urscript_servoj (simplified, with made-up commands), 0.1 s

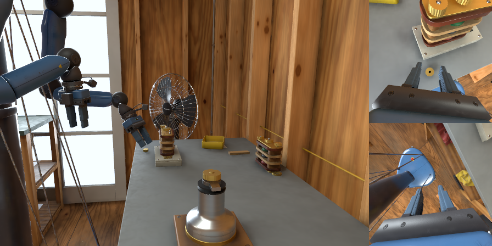R joints -47 -31 144 0 -109 163, 197 -89 1033, 6 6 -100, 90 -43 3, 38. L joints -12 -18 105 12 -54 157, 427 102 904, 50 -28 -82, -51 -86 -1, 45. Torso joints 832. Base. Camera 441 -1072 1227, 13 97 -20, 99 -14 0
right: servoj([-0.8276, -0.5333, 2.5108, -0.0032, -1.8941, 2.8425])
right: rq_move(151)
left: servoj([-0.2096, -0.3059, 1.8307, 0.2170, -0.9498, 2.7441])
left: rq_move(134)
set_torso([0.832])
set_base([0.000, 0.000, 0.0000])

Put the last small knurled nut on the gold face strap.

left: servoj([-0.2059, -0.2946, 1.7717, 0.2340, -0.9088, 2.7268])
set_base([0.000, 0.000, 0.0002])
